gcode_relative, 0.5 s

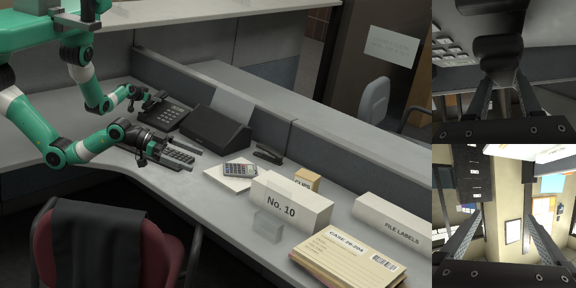R 655 -88 366, 97 16 -16, -14 98 12, 80. L 10 809 101, 16 90 -40, -98 18 0, 36. Base. Camera 1221 -1356 1111, -33 83 -44, 90 42 12

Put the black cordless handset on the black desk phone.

T2 G91 G1 X0.1 Y0.1 Z-18.6 A0.0 B0.0 C0.0 S0.0
